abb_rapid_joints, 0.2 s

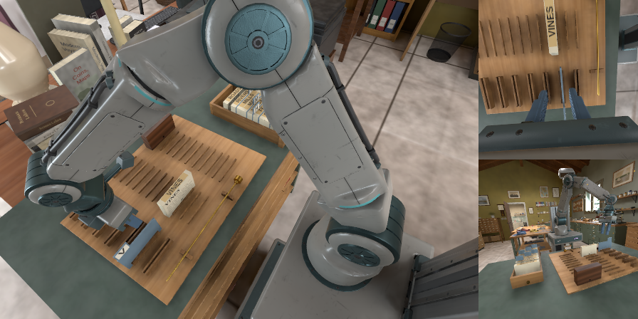R joints -5 30 30 104 -26 58 -42, 498 194 157, 0 -16 -99, -100 1 0, 36. Torso joints 565. Base. Camera 156 260 697, 32 -50 -81, -86 -52 -2
MoveAbsJ [-4.5,29.7,30.1,104.0,-26.3,57.8,-41.9], vmax, fine, tool0;
g_MoveTo 35.8;
Set_torso [565.1];
Set_base [0.0,0.0,0.0];

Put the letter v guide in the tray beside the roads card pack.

MoveAbsJ [-10.1,32.0,30.0,100.1,-27.0,60.5,-37.0], vmax, fine, tool0;
